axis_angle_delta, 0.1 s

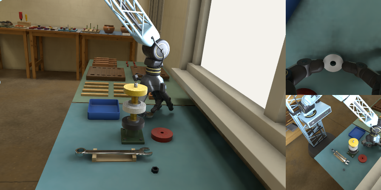R 781 161 22, -1 0 -100, 77 64 -1, 35, tips 0 -31 159, 30 110 168, 0 27 160, -30 118 162. Camera 617 -749 441, 14 93 -34, 99 -12 8

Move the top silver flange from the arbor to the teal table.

position: -0.1 -0.1 -0.9; rotation: 0.30 -0.95 0.02 0.3; gripper: 2.0; thumb: 0.0 0.9 -0.5; index: 0.0 0.0 0.0; middle: 0.0 -1.4 -0.6; ring: 0.0 0.0 0.0
